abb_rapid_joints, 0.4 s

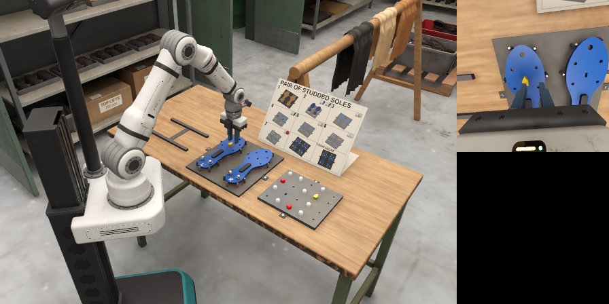R joints -36 36 105 0 38 -4, 486 310 63, 0 1 -100, 64 -77 0, 25. Torso joints 552. Base. Camera 228 -1059 1022, 14 79 -59, 99 -17 0
MoveAbsJ [-35.9,35.8,105.4,0.4,38.5,-4.4], vmax, fine, tool0;
g_MoveTo 24.8;
Set_torso [551.9];
Set_base [0.0,0.0,0.0];

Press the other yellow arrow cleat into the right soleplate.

MoveAbsJ [-24.3,36.3,102.9,0.4,40.6,-15.9], vmax, fine, tool0;
